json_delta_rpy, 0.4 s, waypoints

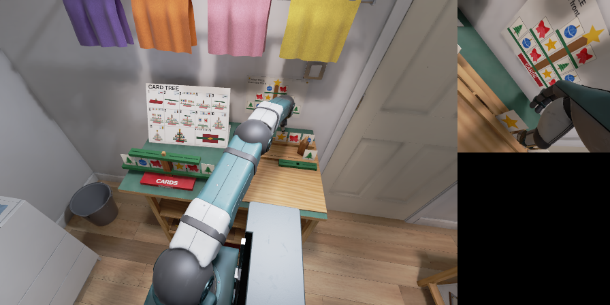R -171 -754 959, -24 1 -97, 1 -100 -1, 48, tips 15 15 124, 21 79 125, 4 79 125. Base. Head -80 47. Camera -46 94 1650, 12 -67 -73, -98 -17 0

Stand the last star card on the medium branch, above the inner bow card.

{"arm": {"position": {"x": -0.6, "y": -0.2, "z": -13.1}, "rotation": {"roll": -0.3, "pitch": 0.2, "yaw": 0.2}, "grip": 0.26, "thumb": {"thumb_x": 0.0, "thumb_y": 12.0, "thumb_z": 0.0}, "index": {"index_x": 0.0, "index_y": -12.6, "index_z": 0.0}, "middle": {"middle_x": 0.0, "middle_y": -12.6, "middle_z": 0.0}}, "base": {"forward": -0.1, "left": 0.0, "turn_left": 0.0}}
